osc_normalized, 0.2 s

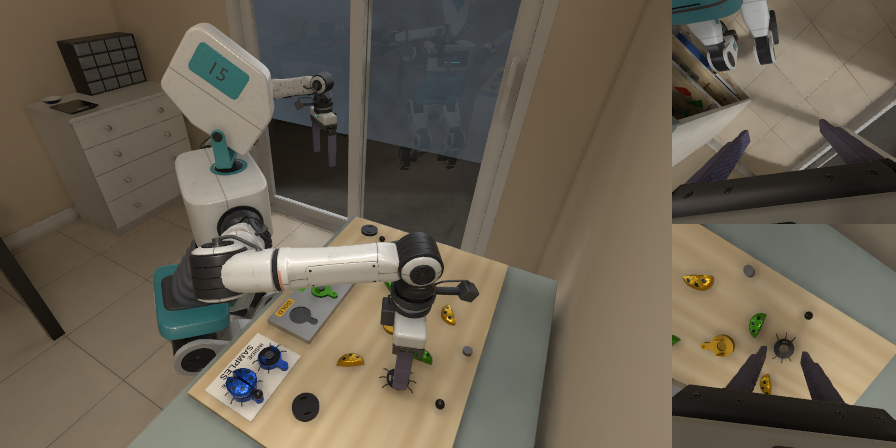R 226 -641 64, 0 0 -100, -57 -82 0, 63. L 440 201 89, 0 0 -100, 0 100 0, 128. Base. Camera -49 -956 672, 34 74 -58, 91 -42 -1

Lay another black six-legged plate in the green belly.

[-0.004, 0.001, -0.092, 0.000, 0.000, 0.000, 0.02, 0.000, 0.000, 0.000, 0.000, 0.000, 0.000, -1.00, 0.000, 0.000, 0.000]
